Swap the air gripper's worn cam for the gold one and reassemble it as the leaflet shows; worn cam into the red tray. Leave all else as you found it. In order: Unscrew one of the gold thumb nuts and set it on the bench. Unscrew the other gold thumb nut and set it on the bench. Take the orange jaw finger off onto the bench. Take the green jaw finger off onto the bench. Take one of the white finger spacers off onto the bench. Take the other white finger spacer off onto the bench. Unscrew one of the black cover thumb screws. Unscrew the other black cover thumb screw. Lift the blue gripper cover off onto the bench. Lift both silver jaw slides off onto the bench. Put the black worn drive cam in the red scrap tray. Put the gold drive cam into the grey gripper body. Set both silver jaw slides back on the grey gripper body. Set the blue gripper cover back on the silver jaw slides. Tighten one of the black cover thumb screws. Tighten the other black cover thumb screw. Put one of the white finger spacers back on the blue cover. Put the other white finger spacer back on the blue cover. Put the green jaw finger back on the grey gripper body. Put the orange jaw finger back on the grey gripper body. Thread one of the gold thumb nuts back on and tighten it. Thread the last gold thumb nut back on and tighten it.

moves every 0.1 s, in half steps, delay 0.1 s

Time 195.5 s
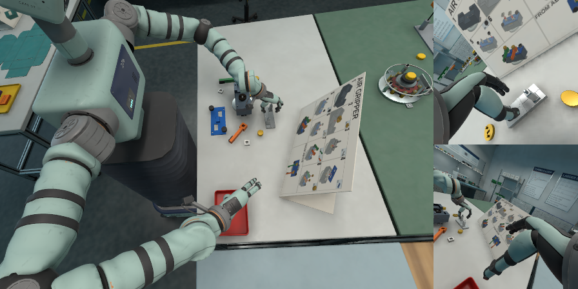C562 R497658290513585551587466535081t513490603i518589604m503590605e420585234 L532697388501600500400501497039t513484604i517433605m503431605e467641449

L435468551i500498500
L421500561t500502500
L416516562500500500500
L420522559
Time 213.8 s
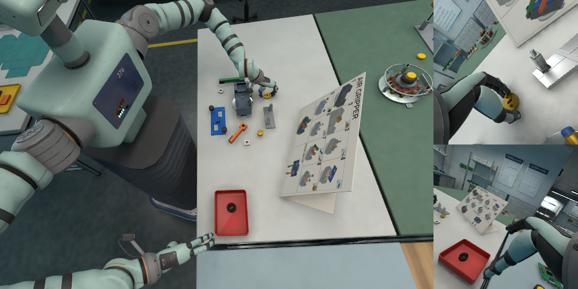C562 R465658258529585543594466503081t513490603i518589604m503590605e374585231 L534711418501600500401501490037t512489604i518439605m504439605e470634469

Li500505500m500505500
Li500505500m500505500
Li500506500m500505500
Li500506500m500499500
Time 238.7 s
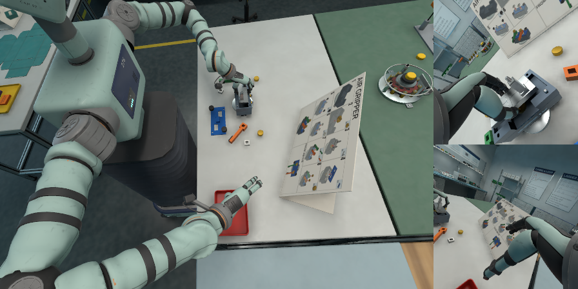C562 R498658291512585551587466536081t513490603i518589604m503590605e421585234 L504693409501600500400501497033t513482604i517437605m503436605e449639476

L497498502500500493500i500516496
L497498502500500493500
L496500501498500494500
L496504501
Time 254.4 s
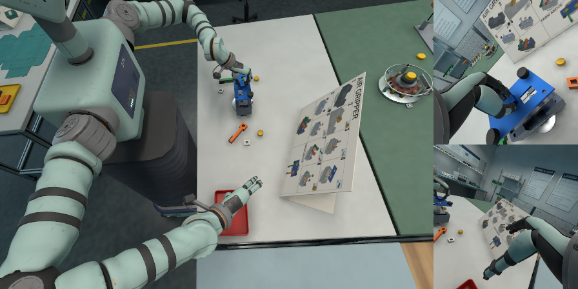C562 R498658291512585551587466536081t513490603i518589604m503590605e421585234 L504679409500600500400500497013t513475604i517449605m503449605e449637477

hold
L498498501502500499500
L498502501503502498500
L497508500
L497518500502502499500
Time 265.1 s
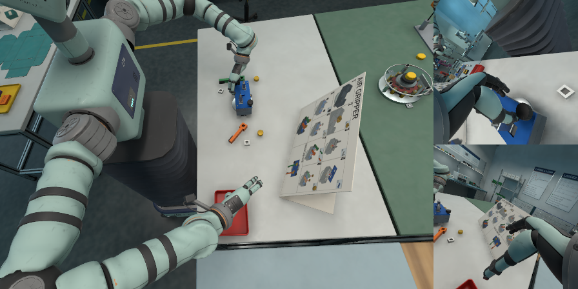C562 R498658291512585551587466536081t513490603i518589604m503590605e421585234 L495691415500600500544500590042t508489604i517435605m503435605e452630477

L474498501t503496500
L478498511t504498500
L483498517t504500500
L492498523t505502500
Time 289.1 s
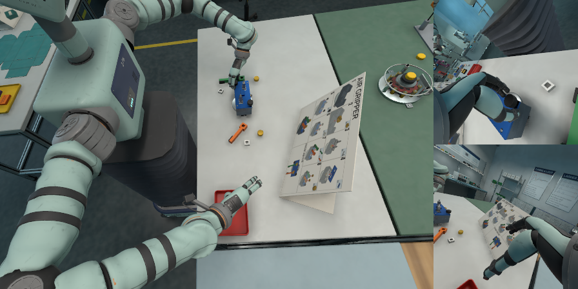C562 R497658292512585551587466536081t513490603i518589604m503590605e421585234 L496692424500600501537499593038t513486604i518435605m503436605e450629480

L498498501499412498500
L498498501499412498500
L497496500497432500500
L496496498497470500500
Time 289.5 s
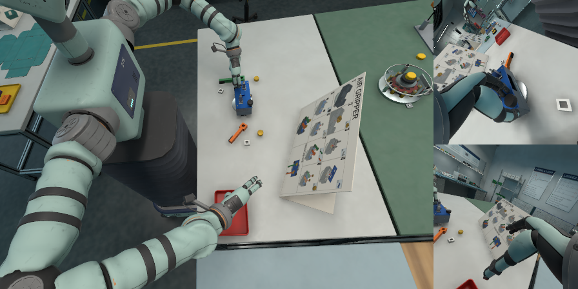C562 R497658292512585551587466536081t513490603i518589604m503590605e421585234 L496692424500600501472499596038t513486604i518435605m503436605e439624489

hold
L500498500
hold
Lt500495500i500505500m500505500
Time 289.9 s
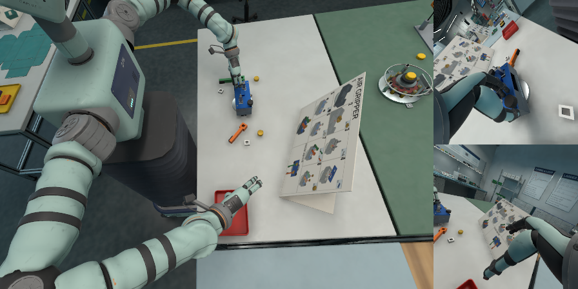C562 R498658291512585551587466536081t513490603i518589604m503590605e421585234 L497692424500600500466500594038t513486604i518435605m503436605e438623490

Lt500489500i500511500m500511500
Lt500488500i500511500m500511500
Lt500497500i500502500m500501500
Lt501488497i500506498m500501499
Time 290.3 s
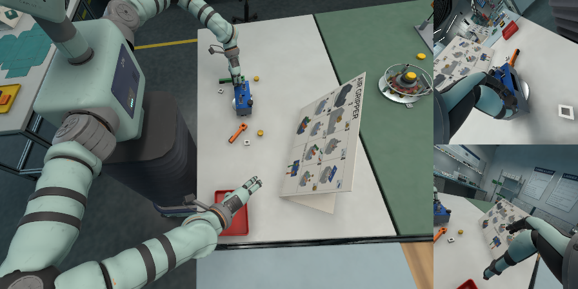C562 R497658292512585551587466536081t513490603i518589604m503590605e421585234 L496692424500600500466500594021t513478605i518445605m503446605e438623490

Lt502475491i499514495m501505497
Lt503468485i499519492m501509496
hold
L499496498500506500500t503468485i499521491m500510496
L499496498500520500500
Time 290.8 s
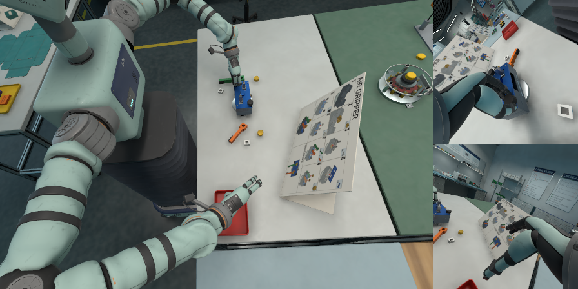C562 R497658292512585551587466536081t513490603i518589604m503590605e421585234 L496692424500600500466500594017t514475604i517445604m504446604e438623490

L499496498500532497500i501522491
L502496499500534497500m501510497
L502496499500534500500
L497498500500534500500
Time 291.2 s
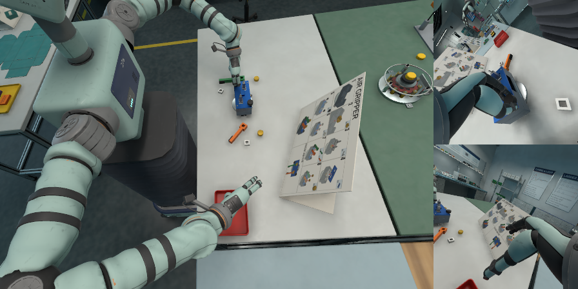C562 R498658292512585551587466536081t513490603i518589604m503590605e421585234 L496692424501600500485500599016t516476604i517446604m503448604e440625488

L496498498500534500500t497468484
L496498498500536500500
L497498500500536500500
L497498500500534500500
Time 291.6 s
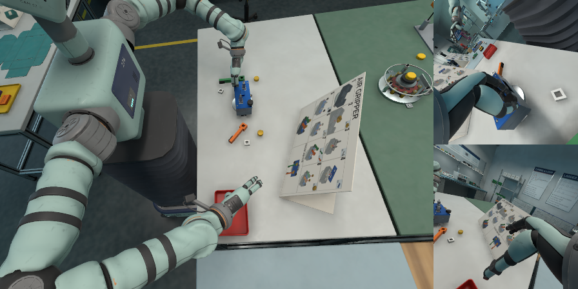C562 R498658292512585551587466536081t513490603i518589604m503590605e421585234 L497692424500600500511500599016t518475604i518445605m503448604e444627485

L497498500500534500500t496469485
L497498500500534500500
L496496501500534500500t494470486m501507497
L496498501502536499500
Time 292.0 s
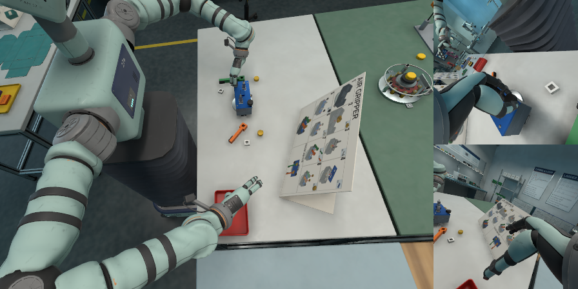C562 R498658292512585551587466536081t513490603i518589604m503590605e421585234 L497692424500600500536500593015t519474604i518445605m503449604e448629481

L497498500502528499500t493471487i498520492
hold
L496498501500504500500t491472487
hold
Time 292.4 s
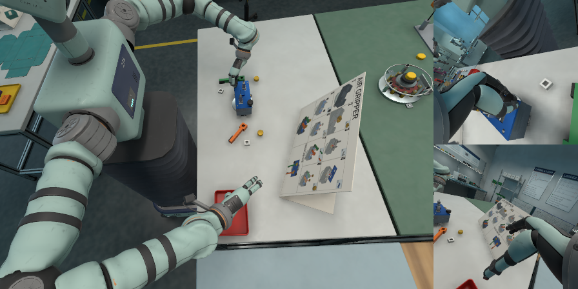C562 R498658291512585551587466536081t513490603i518589604m503590605e421585234 L497692424501600500552500585015t519474604i515445605m503449604e451629479

Lt491472487i503522492
L499498498501508502500
L497498500500522500500t490472486i500520491
L497498500500530500500i494514494m502508496
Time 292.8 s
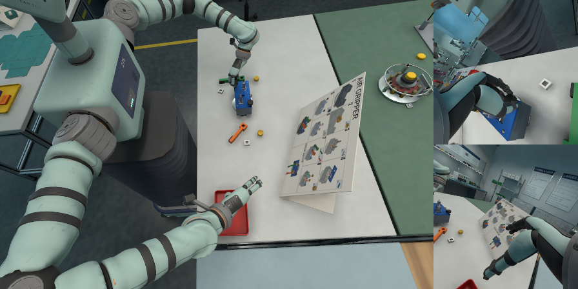C562 R498658292512585551587466536081t513490603i518589604m503590605e421585234 L496692424500600500554500584013t518474604i523449604m502448604e452629478

L499498498502532499500
L499498498502526499500t490473487i495515494m502510495
L500498497500514500500
Lt489474487i497517493
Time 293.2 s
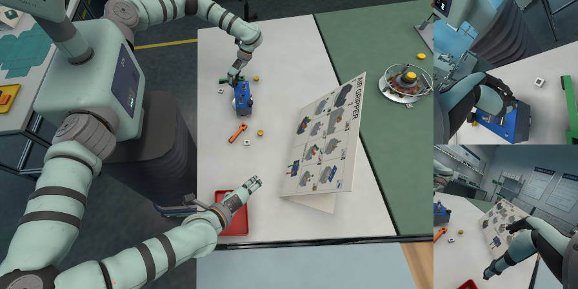C562 R497658292512585551587466536081t513490603i518589604m503590605e421585234 L496692425500600500570500571014t518473603i520447605m503446605e455629475

hold
hold
L502496496502514499500
L503496493502528499500
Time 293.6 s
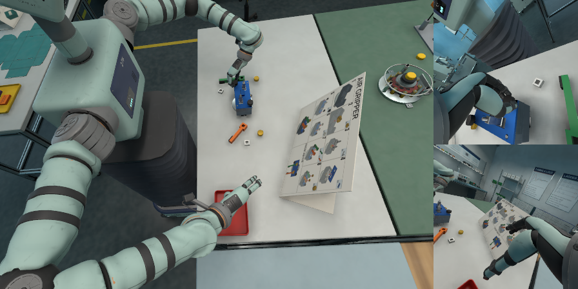C562 R497658292512585551587466536081t513490603i518589604m503590605e422585234 L496692425500600500573500569014t516473603i517447604m503446605e456629475

L503496493500532500500t489474488m501512495
L504496495500530500500
L503496493500520500500t487474487i501518492
hold
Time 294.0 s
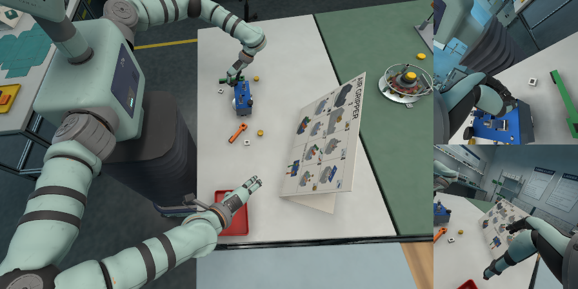C562 R497658292512585551587466536081t513490603i518589604m503590605e422585234 L496692425500600500585500552013t519472603i516447605m502447604e459629471

hold
Lt491480491i498513495m501509496
Lt496494498i498503499m501503499
Lt500501500i499498501m501500500
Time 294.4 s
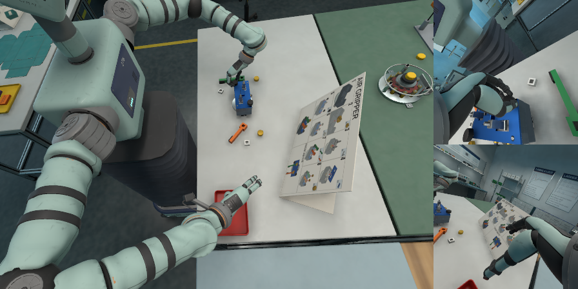C562 R497658292512585551587466536081t513490603i518589604m503590605e421585234 L496692425500600500586500551012t519472603i520449604m502446605e459629471

Lt499502500i499498500m500499500
Lt498502500i499498500m500498500
Lt497502500i499498500m500497500
Lt496507500i500495500m500494500
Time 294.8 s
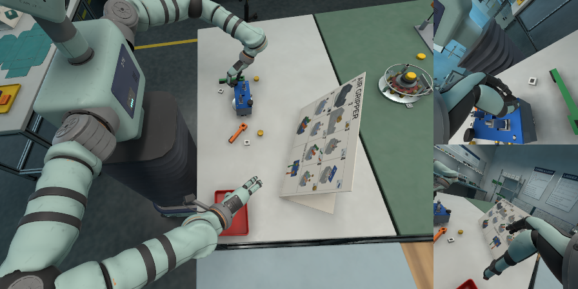C562 R498658291512585551587466536081t513490603i518589604m503590605e421585234 L496692424500600500586500551018t521475603i519444605m502445605e460629470

Lt493512501i499489500m501492500
Lt491512501
L498498501t495506501i499496501m501496501
Lt498501500
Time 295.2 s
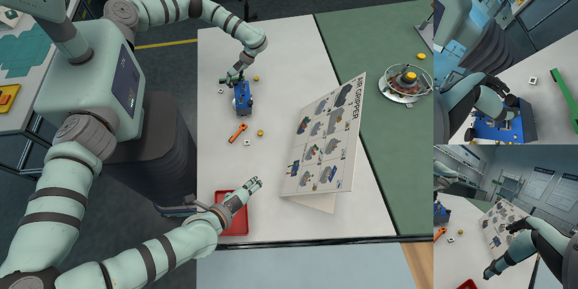C562 R498658291512585551587466536081t513490603i518589604m503590605e421585234 L497692424500600500586500550038t514487604i518434605m503437605e460629470

hold
Li500501500
hold
L498498501500494500500
L498498501500462500500e483494522
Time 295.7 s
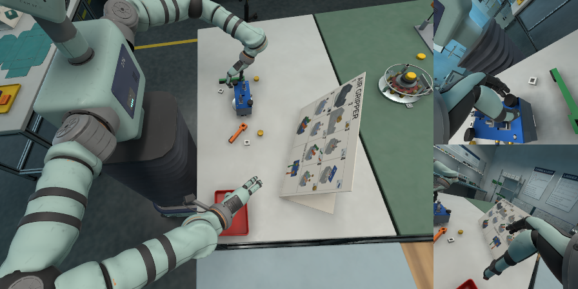C562 R498658291512585551587466536081t513490603i518589604m503590605e421585234 L497692424500600500586500551038t513486604i518436606m503436606e460629470

L496498501500428500500
L497498502499412498500
L497496502499408498500
L497496502499408498500
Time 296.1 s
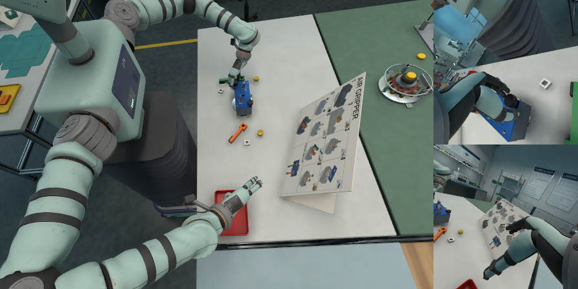C562 R498658291512585551587466536081t513490603i518589604m503590605e421585234 L497692424500600501547499588038t513486604i518436606m503436606e453628478

L498498501499410498500
L498498501498408501500
L498498501498414501500
L497496500499448498500
